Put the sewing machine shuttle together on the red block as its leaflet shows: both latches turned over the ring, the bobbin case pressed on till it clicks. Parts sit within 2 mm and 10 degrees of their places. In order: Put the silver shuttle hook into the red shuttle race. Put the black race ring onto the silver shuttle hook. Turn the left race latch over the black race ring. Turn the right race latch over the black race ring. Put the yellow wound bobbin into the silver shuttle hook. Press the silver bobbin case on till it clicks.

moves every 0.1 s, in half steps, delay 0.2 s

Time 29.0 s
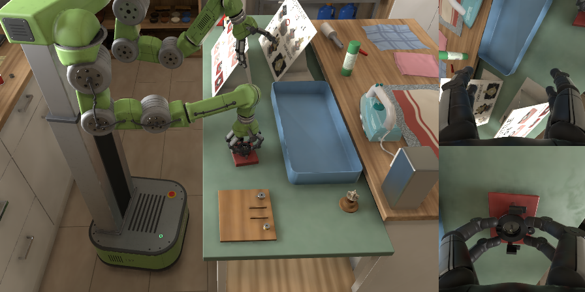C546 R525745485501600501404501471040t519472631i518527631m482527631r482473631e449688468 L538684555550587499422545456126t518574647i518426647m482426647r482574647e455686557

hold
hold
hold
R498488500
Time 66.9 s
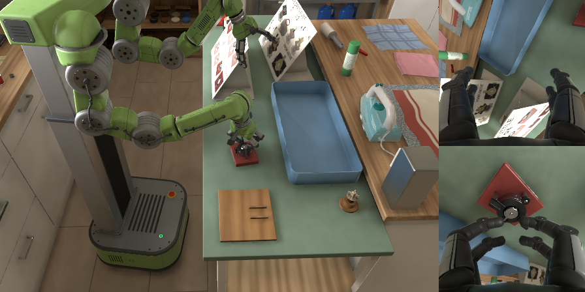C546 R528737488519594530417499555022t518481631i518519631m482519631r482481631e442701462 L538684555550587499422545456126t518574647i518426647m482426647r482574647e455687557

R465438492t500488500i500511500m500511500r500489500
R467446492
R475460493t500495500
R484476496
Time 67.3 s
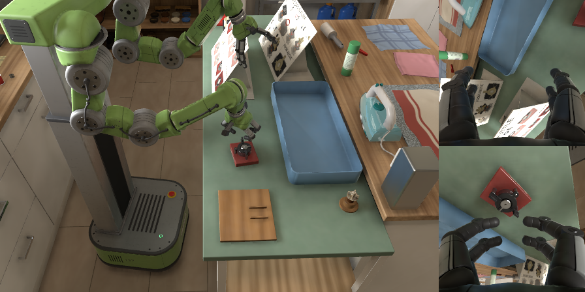C546 R522725487519594530417500555039t518472631i518527631m482527631r482473631e440698462 L538684555550587499422545456126t518574647i518426647m482426647r482574647e455687557

R490486497
hold
hold
hold
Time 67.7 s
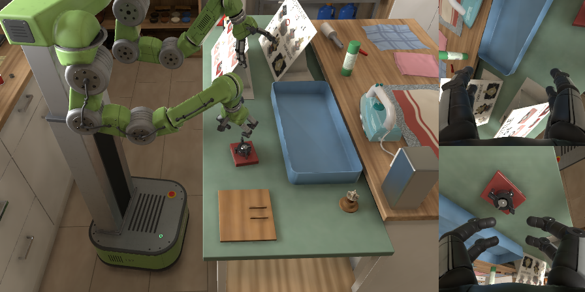C546 R519720486519594530417499555045t518469631i518530631m482531631r482469631e439695462 L538684555550587499422545456126t518574647i518426647m482426647r482574647e455687557

hold
hold
hold
hold
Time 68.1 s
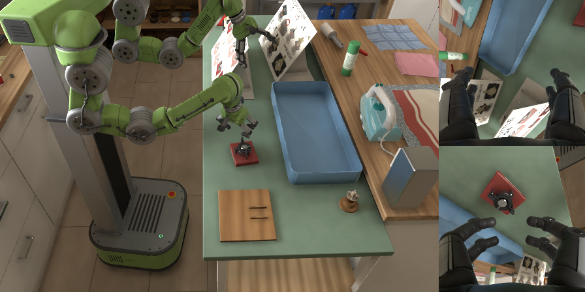C546 R519720486518594530417499555045t518469631i518530631m482531631r482469631e438695462 L538684555550587499422545456126t518574647i518426647m482426647r482574647e455687557

hold
hold
hold
hold
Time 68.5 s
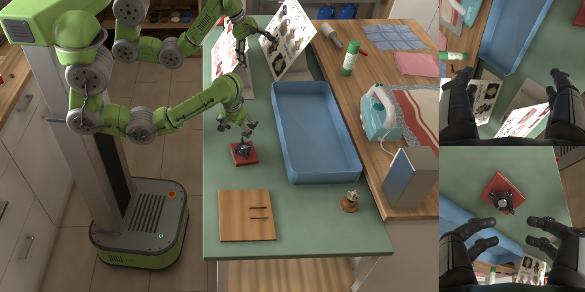C546 R519720486518594530417499555045t518469631i518530631m482531631r482469631e439695462 L538684555550587499422545456126t518574647i518426647m482426647r482574647e455687557

done
